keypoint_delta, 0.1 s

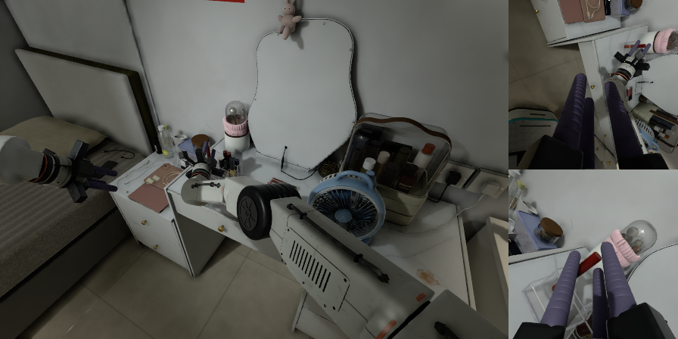R -190 581 804, 0 -1 100, -7 -100 -1, 36. L -392 454 476, 26 78 58, 35 -63 69, 32. Camera 679, 0 65 76, 100 0 0

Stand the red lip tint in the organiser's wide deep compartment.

R500500498499500500499500501 L500500500
